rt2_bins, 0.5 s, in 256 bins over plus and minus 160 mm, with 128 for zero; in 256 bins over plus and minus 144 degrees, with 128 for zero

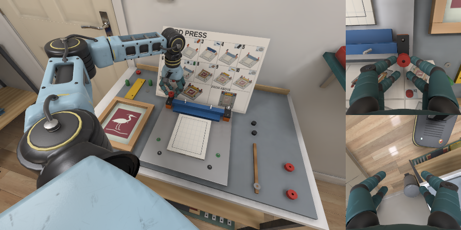R 336 -324 153, 0 0 -100, -13 99 0, 70, tips 19 -43 131, 19 43 131, -19 43 131, -19 -43 131. L 464 441 75, 0 0 -100, -47 88 0, 24, tips 19 20 131, 19 -20 131, -19 -14 131, -19 14 130. Base. Head 47 50. Camera 105 56 534, 44 47 -77, 73 -68 0

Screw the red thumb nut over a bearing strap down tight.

0 128 128 128 128 128 128 95 128 128 128 128 128 128 128 128 128 128 128 128 124 113 128 128 128 74 248 128 105 114 128 159 103 128 155 105 128 101 105 128 128 128 128 128
